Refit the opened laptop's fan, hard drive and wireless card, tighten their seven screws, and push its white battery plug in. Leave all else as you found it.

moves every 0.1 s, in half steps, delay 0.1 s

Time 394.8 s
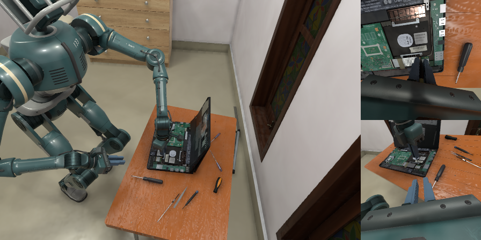C544 R446730417580547538543500409013e328695382 L488748440501600500476500403009e477652503

L498500499498378499500
L501500498498378499500
L500500500497376501500e501500498
L500500500499376502500
L500498500500376500500
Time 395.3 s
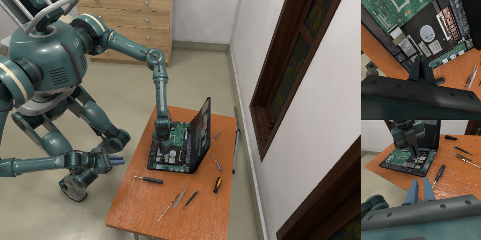C544 R446730417580547538543500409013e328695382 L488748440500600500577500436009e477652503

L500500500500376500500e500500496
L500502500498378499500
L501500498498376499500
L500500500498376499500e500500500
L502500501498376499500
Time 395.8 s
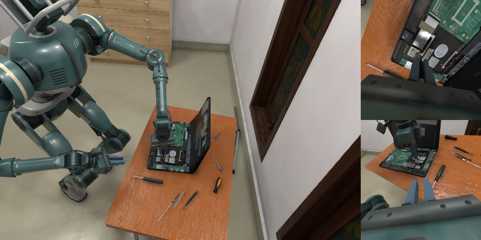C544 R446730417580547538543500409013e328695382 L488748440500600500591500541009e477652502

L500500500498378499500e500498500
L500500500499378502500
L500500500497376501500e501498498
L501500503498376499500
L502498501498378499500
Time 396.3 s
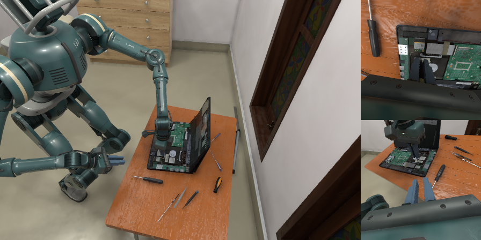C544 R446730417580547538543500409013e328695382 L488748440501600500504500600009e477652503

L500500500499378502500e500500500
L500502500500376500500
L500502500498376499500e500498500
L497504501498376499500
L499506502498394499500
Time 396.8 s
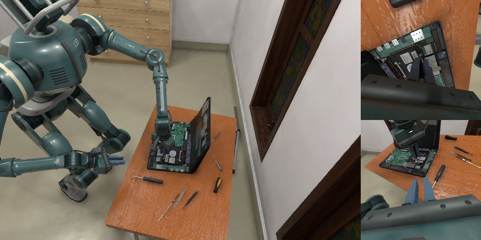C544 R446730417580547538543500409013e328695382 L488748440500600500412500548009e477653503

L500508500500474500500e498502495
L502506501500564500500e500500496
L501504498502614501500
L500504500502622501500
L500504500502624501500e498500499
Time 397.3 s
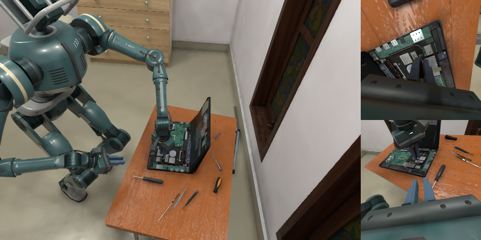C544 R446730417580547538543500409013e328695382 L488749440500600500441500581009e477654502

L500504500500626500500
L500504500500626500500
L500502500500624500500e501500498
L500502500503626499500
L500504500503624499500
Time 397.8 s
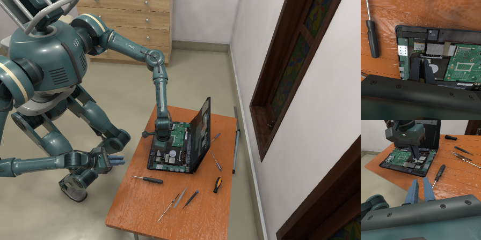C544 R446730417580547538543500409013e328695382 L488749440500600500547500588009e477653502

L502502501502624501500e499500497
L502502501500624500500
L502502501501624498500
L500502500500622500500e500500500
L500502500502624501500
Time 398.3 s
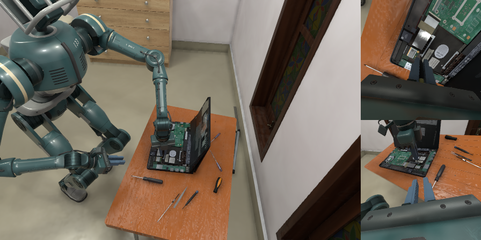C544 R446730417580547538543500409013e328695382 L488749440500600500600500497009e477653502

L500502500503624499500
L499502502501624498500e501498498
L499502502500622500500
L501502503502624501500
L500502500502624501500e499500497
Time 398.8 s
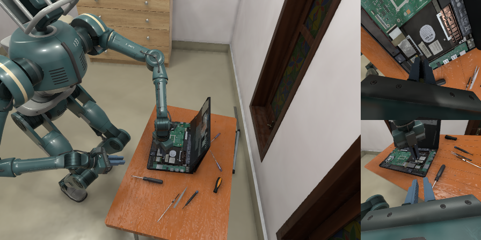C544 R446730417580547538543500409013e328695382 L488749440500600500541500409009e477654502

L500502500503624499500
L500502500501622498500
L502502501500622500500e501500498
L502502501502624501500
L502502501503624499500
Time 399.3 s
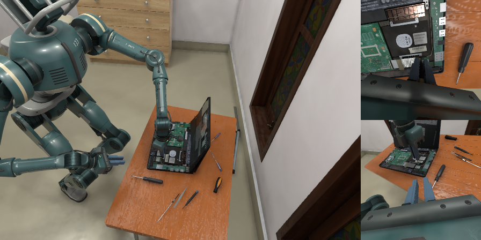C544 R446730417580547538543500409013e328695382 L488749440500600500436500423009e477653502

L502500501500616500500
L502494501500574500500e503494503
L500490500
L498490499
L500496500500500500500
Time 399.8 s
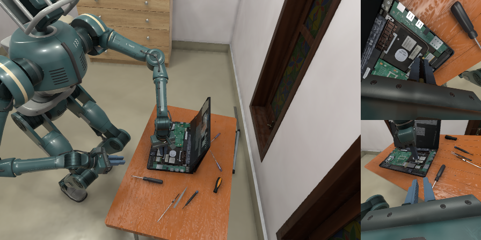C544 R446730417580547538543500409013e328695382 L488748440501600500405501468009e477652503

hold
hold
L498500499500450500500
L498500499500400500500e499498497
L498500499498378499500
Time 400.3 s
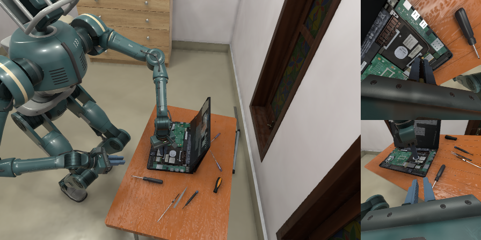C544 R446730417580547538543500409013e328695382 L488748440500600500422500438009e477652503

L498500499498378499500e500498500
L500500500497378501500
L501500498498378499500e500498496
L500500500500378500500
L498500499500376500500
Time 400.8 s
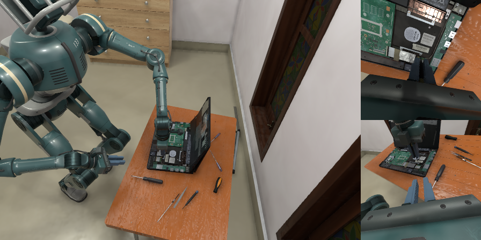C544 R446730417580547538543500409013e328695382 L488748440501600500520500402009e477652502

L500500500498374499500e500498500
L500500500498376499500
L501498498497378501500e501498498
L502500501499376502500
L502500501500376500500e499498497
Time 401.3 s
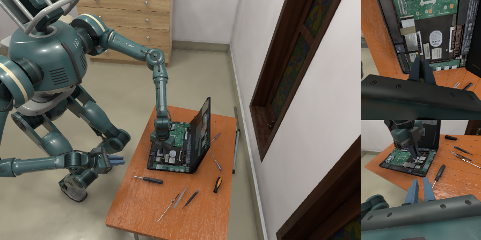C544 R446730417580547538543500409013e328695382 L488748440500600500597500475009e477652503

L500500500500376500500
L501500498498376499500
L500502500498376499500e500498500
L500500500498376499500
L500498500498376499500
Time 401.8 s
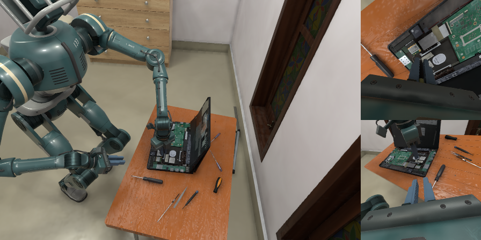C544 R446730417580547538543500409013e328695382 L488748440501600500565500576009e477652502

L499500502499376502500e501498498
L499502502497376501500
L500500500498378499500
L499500502500378500500e500500500
L500500500500378500500
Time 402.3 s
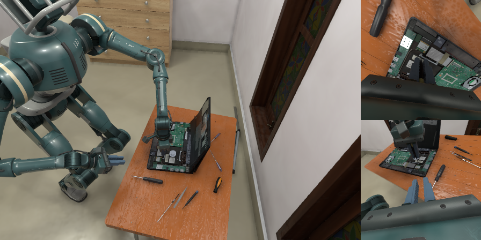C544 R446730417580547538543500409013e328695382 L488748440500600500460500592009e477652503

L501502498498376499500
L500504500498376499500e499500502
L499506502498392499500
L500506500500476500500
L500508500502564501500e497504497
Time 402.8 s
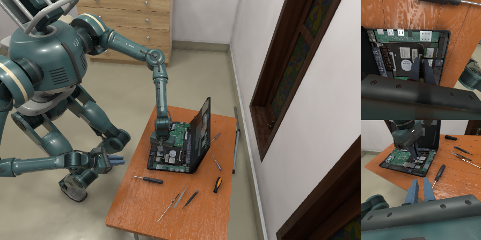C544 R446730417580547538543500409013e328695382 L488749440500600500405500532009e477653503

L503504499502612501500e498498495
L503502499500622500500
L502502501500624500500
L500502500501624498500e500500500
L500502500501624498500
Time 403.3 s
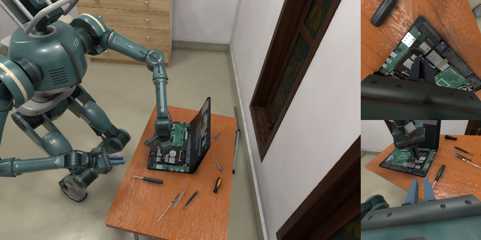C544 R446730417580547538543500409013e328695382 L488749440500600500482500598009e477653502

L501502498502622501500e499498493
L501502498502624501500
L501502498500622500500
L500502500500624500500e500500500
L500502500500624500500
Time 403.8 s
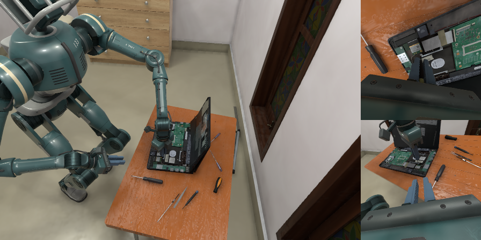C544 R446730417580547538543500409013e328695382 L488750440500600500580500560009e477653502

L500502500503624499500
L500502500503622499500e499500497
L500502500501624498500
L500502500500624500500
L499502502502624501500e500498500
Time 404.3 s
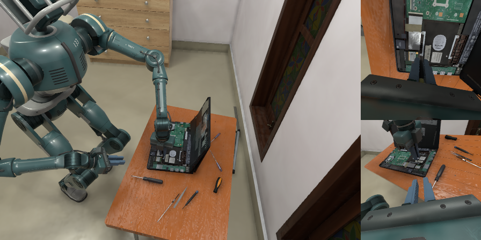C544 R446730417580547538543500409013e328695382 L488750440500600500589500454009e477654502

L499502502502624501500
L501502503503624499500
L502500501500624500500e501498498
L502500501500624500500
L500500500501624498500
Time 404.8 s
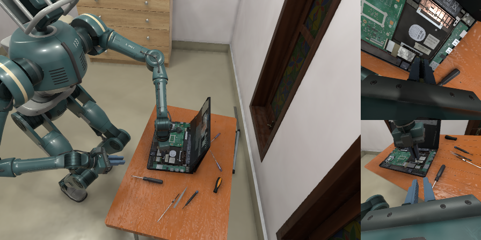C544 R446730417580547538543500409013e328695382 L488750440500600500498500400009e477653502

L500502500501624498500
L500500500502624501500e500498496
L502500501502624501500
L500500500500616500500
L500494500500574500500
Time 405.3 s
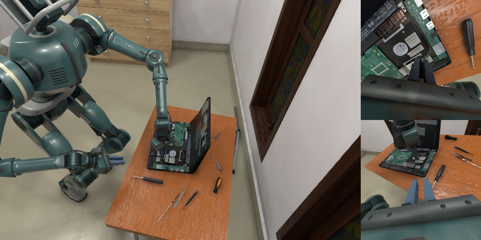C544 R446730417580547538543500409013e328695382 L488750440500600500410500456009e477654503

L500488500500528500500
hold
L500496500
hold
hold
L500500500500450500500e500494496
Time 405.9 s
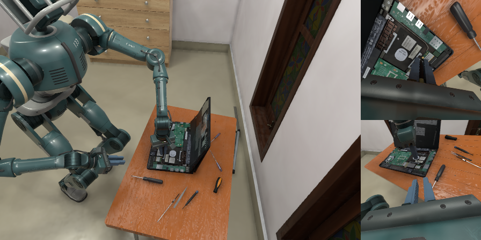C544 R446730417580547538543500409013e328695382 L488748440500600500405500468009e477653503

L498500499500400500500
L498500499500378500500
L498502499498378499500e500500500
L500500500498376499500
L501498498498376499500e501496494
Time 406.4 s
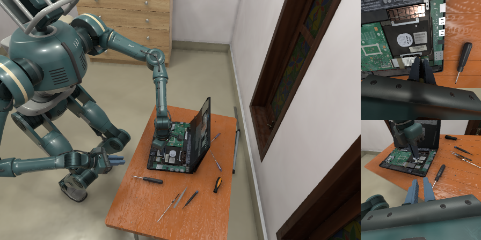C544 R446730417580547538543500409013e328695382 L488748440501600500477500403009e477652503

L500500500500376500500
L501500498500376500500
L500500500498378499500e500500500
L500500500498376499500
L500500500498376499500e501496498
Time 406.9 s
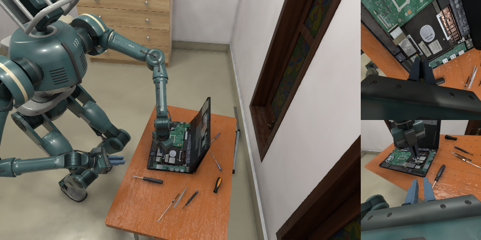C544 R446730417580547538543500409013e328695382 L488748440501600500577499436009e477652503

L500502500497376501500
L501500498497376501500e500498500
L502500501499376502500
L503498499500378500500
L500500500500376500500e500498496
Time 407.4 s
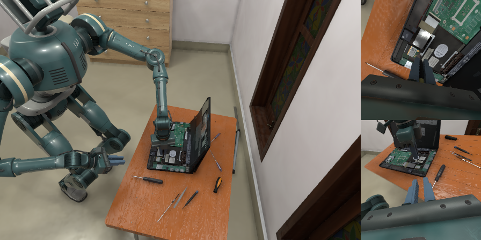C544 R446730417580547538543500409013e328695382 L488748440500600500591500541009e477653502

L500500500498376499500
L500500500498378499500
L501500503498376499500e501498503
L501500503498376499500
L500500500497376501500e501496498
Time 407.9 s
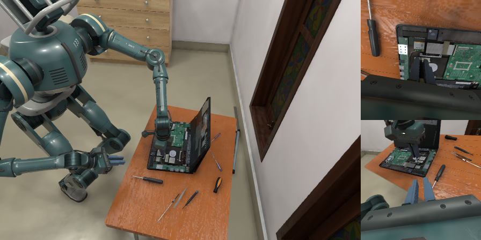C544 R446730417580547538543500409013e328695382 L488748440501600500503500600009e477652503

L499502502499378502500
L500500500500376500500
L497502501500376500500e500500500
L499504502498378499500
L500504500498392499500
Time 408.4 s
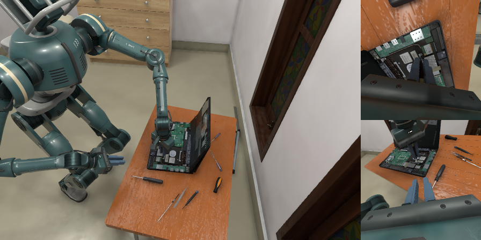C544 R446730417580547538543500409013e328695382 L488748440500600500412500547009e477652502

L500506500500474500500e498502495
L500508500500566500500
L501504498500614500500
L502502501502622501500e499502497
L500502500503624499500
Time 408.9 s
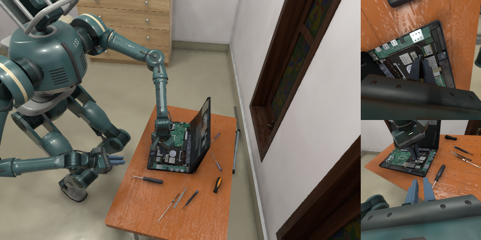C544 R446730417580547538543500409013e328695382 L488749440500600500441500581009e477653502

L500502500501624498500
L500500500500622500500e501500503
L501500498502624501500
L501500498502624501500e499498497
L499500497502624501500
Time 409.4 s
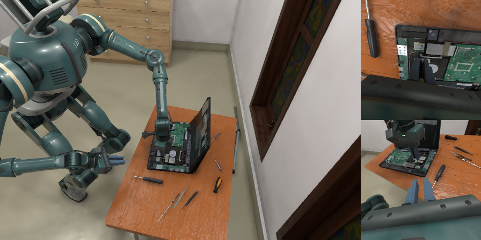C544 R446730417580547538543500409013e328695382 L488750440500600500546500589009e477653502

L500500500502624501500
L498500499502624501500e499498497
L500500500500622500500
L500500500500622500500
L500502500501624498500e500498500
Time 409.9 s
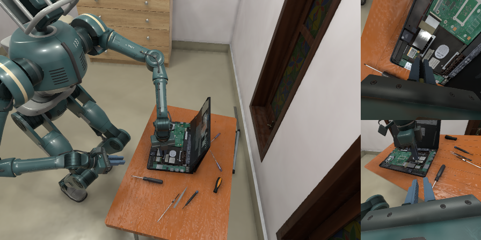C544 R446730417580547538543500409013e328695382 L488750440500600500600500498009e477654502

L500500500501624498500
L500500500503622499500
L499500502502622501500e501500498
L499500502502624501500
L500500500500624500500
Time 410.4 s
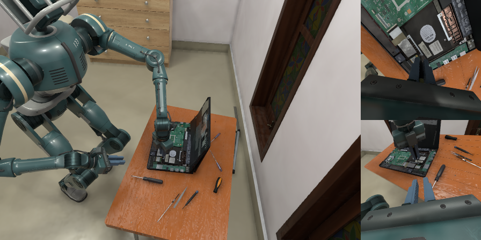C544 R446730417580547538543500409013e328695382 L488750440500600500542500409009e477653502

L500502500500622500500e500498500
L500500500502624501500
L500500500503624499500
L499500502500624500500e502500501
L501500503500624500500
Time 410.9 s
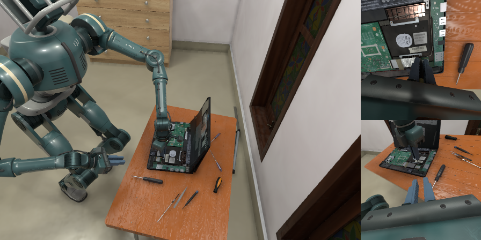C544 R446730417580547538543500409013e328695382 L488750440500600500437500423009e477653502

L502500501500616500500
L500494500502574501500
L500488500
L500490500500504500500
L500496500
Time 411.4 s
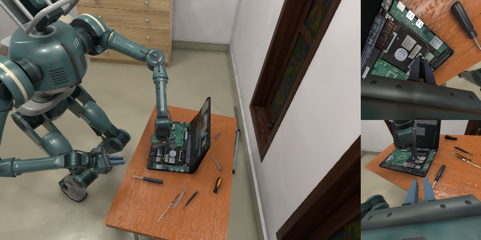C544 R446730417580547538543500409013e328695382 L488748440500600500406500467009e477653503

hold
L500500500500500500500
L500500500500492500500
L500500500500452500500e500494496
L498500499500406500500
L499500497498382499500e500496496
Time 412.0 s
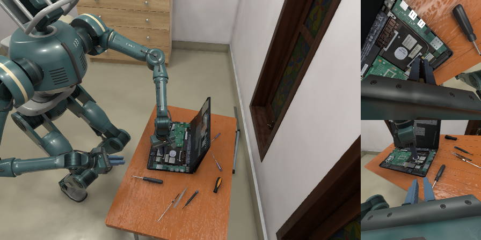C544 R446730417580547538543500409013e328695382 L488748440500600500415500447009e477652503

L498500499498376499500
L500500500498378499500
L500500500500378500500e499500497
L501500498500376500500
L501498498498378499500e501498494
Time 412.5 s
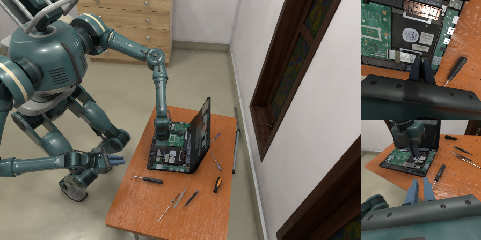C544 R446730417580547538543500409013e328695382 L488748440500600500509500400009e477652502

L500500500498376499500
L501500498497378501500e501498498
L500500500499376502500
L501500498500376500500
L500500500500376500500e499500497
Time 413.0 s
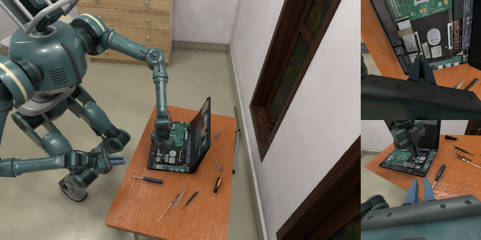C544 R446730417580547538543500409013e328695382 L488748440500600500593500464009e477652502

L500500500498376499500
L502500501498376499500
L502500501498376499500e501498498
L502500501498376499500
L500500500498378499500
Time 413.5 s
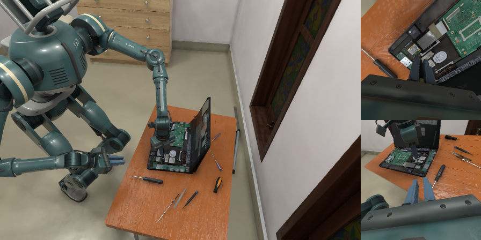C544 R446730417580547538543500409013e328695382 L488748440501600500573499568009e477652502

L499500502499376502500e500498500
L499500502497376501500
L500498500498376499500
L501502503500376500500e500498500
L500502500500376500500
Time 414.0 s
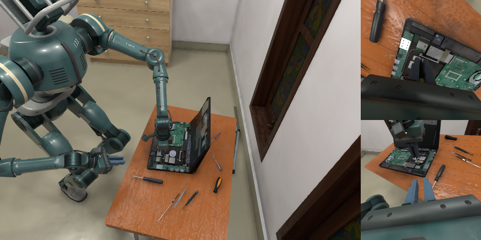C544 R446730417580547538543500409013e328695382 L488748440500600500471500596009e477652502

L500502500498376499500
L499504502498376499500e500500500
L499506502498392499500
L498506499500474500500
L500506500500566500500
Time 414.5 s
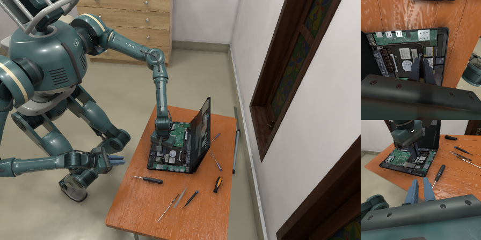C544 R446730417580547538543500409013e328695382 L488749440500600500404500527009e477652502

L500504500500612500500e500502496
L503502499502622501500
L501500498502624501500
L500500500502622501500e500500496
L501500498500624500500
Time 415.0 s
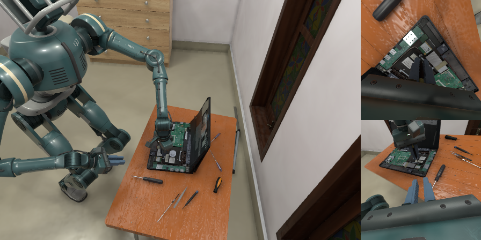C544 R446730417580547538543500409013e328695382 L488750440500600500471500596009e477653502

L501500498500624500500
L500500500502624501500e499500502
L500500500503624499500
L499500497501624498500e500498496
L498500499500624500500
